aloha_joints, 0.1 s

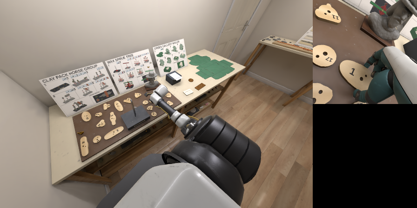R joints 8 31 85 10 -62 34, 473 -485 26, 0 0 -100, 85 -53 0, 34, tips 15 13 125, 15 82 125, 6 44 74, -10 40 66, -21 39 59. Torso joints 446. Base. Head -45 50. Camera 45 -59 694, 45 -45 -77, -71 -71 0
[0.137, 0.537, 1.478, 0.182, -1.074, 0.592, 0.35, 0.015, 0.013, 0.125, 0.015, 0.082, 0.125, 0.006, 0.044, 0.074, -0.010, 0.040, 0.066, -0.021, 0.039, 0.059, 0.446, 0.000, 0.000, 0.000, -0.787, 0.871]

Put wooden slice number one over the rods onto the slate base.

[0.136, 0.535, 1.475, 0.179, -1.069, 0.593, 0.18, 0.016, 0.024, 0.124, 0.016, 0.068, 0.124, 0.006, 0.044, 0.071, -0.010, 0.040, 0.064, -0.021, 0.039, 0.057, 0.446, 0.000, 0.000, 0.000, -0.786, 0.872]
